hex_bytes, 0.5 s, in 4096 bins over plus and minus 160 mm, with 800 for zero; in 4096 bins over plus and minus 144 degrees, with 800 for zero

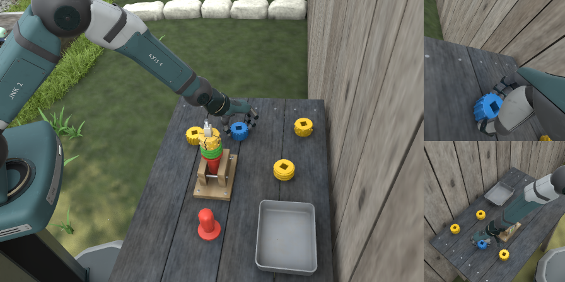R -6 728 740, 0 100 0, 89 0 45, 48, tips 14 14 124, 21 76 125, 4 77 126. Camera 1533, -9 72 69, 99 12 0

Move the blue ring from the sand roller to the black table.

80180A8168008008005A780A6FD80E8038E280F7FE8AD80E
